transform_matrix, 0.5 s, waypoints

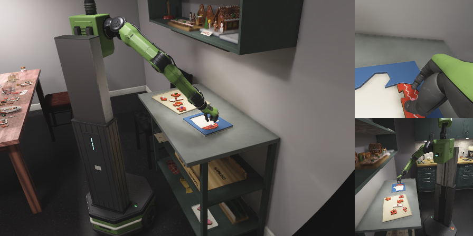R 158 -680 61, 30 11 -95, 21 -98 -5, 15, tips 15 26 125, 15 68 126, 6 44 72, -10 40 65. Base. Camera -1275 -1039 835, 82 34 -45, 36 -93 -5
matrix: 0.930 0.208 0.303 0.158 0.181 -0.977 0.114 -0.680 0.319 -0.051 -0.946 0.061; gripper: 0.015; thumb: 0.015 0.026 0.125; index: 0.015 0.068 0.126; middle: 0.006 0.044 0.072; ring: -0.010 0.040 0.065
base: 0.000 0.000 0.000

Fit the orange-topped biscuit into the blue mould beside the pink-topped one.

matrix: 0.887 -0.340 0.312 0.204 -0.303 -0.939 -0.160 -0.609 0.348 0.048 -0.936 0.078; thumb: 0.015 0.025 0.125; index: 0.015 0.068 0.125; middle: 0.006 0.044 0.074; ring: -0.010 0.041 0.065
